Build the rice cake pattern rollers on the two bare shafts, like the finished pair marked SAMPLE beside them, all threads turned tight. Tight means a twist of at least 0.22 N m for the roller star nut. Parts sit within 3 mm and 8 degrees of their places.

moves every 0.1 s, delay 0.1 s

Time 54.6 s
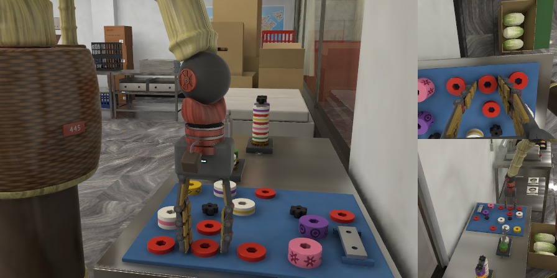C514 R494581398500600501402500520049e455418430

R499499500500500499490
R499499500500500500490
R499499500500500500490
hold
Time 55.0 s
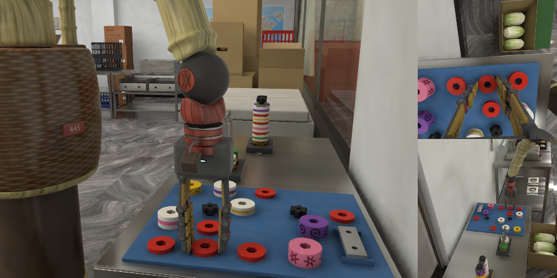C514 R494581399500600501402500520047e455418430

R499497500
R499491501
R499483503
R501473512
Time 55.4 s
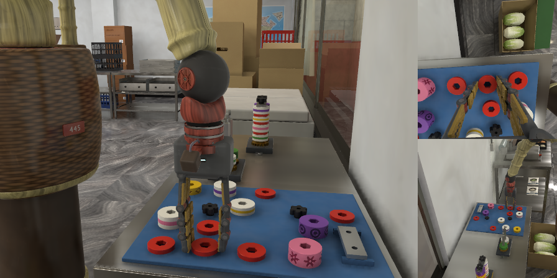C514 R494580399500600501402500520047e455417431

R502467524
R504468537
R506473546
R506477549
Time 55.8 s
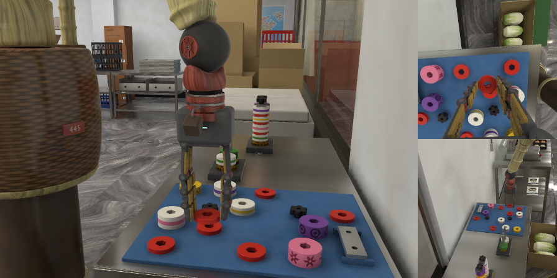C514 R496567408501600500402501520047e454405439

R506477549
R506477549
R505476549
R505476549501499501500
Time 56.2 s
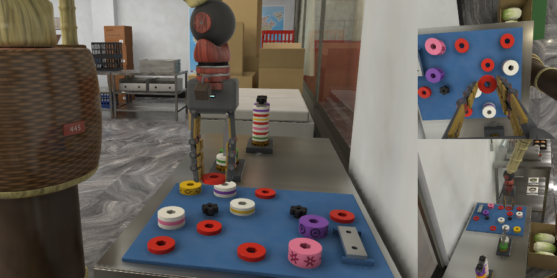C514 R499558429501600499402501520047e454395453

R505476548
R505477548
R505477548
R506477549
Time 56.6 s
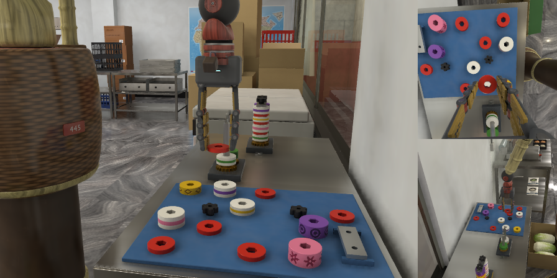C514 R502548450500600499402500519047e453386467

R506477549
R505478549
R506481550
R506486551
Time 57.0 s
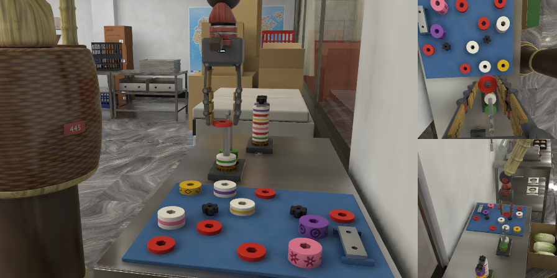C514 R506538474500600499402500519047e450378484

R506491552
R506495553
R506499553
R506501548
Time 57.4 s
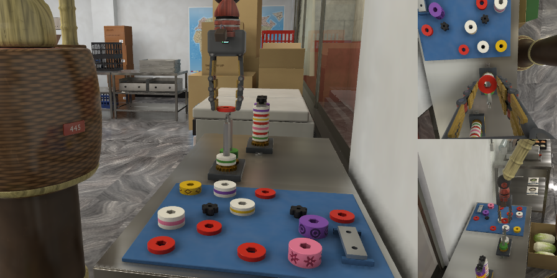C514 R509535497500600499402500519047e451378497

R505501540
R502500527
R501499515501499499500
R499499506
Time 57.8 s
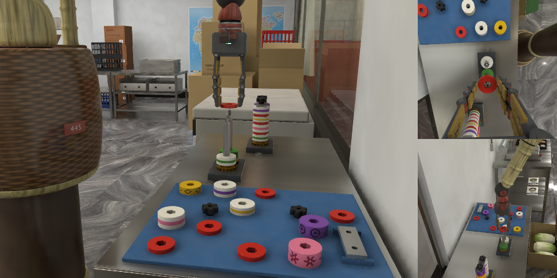C514 R511536512500600499402500519047e452379503

R498498501501500500500
R499498500
hold
R499500500
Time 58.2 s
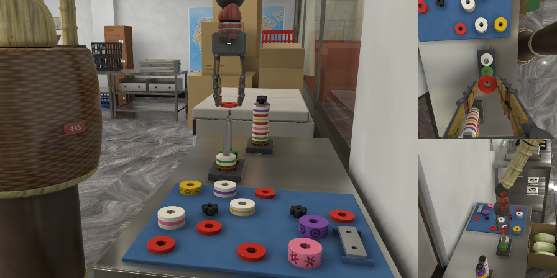C514 R511536513500600500402500518047e452380504

R498504500
R498509499
R499515499
R499518499
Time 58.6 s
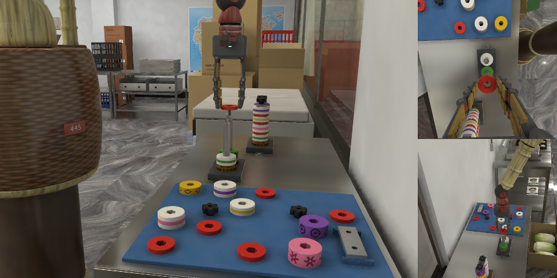C514 R511538513500600500402500518047e453381504

R499515500
R498512500
R498514500
R498521500
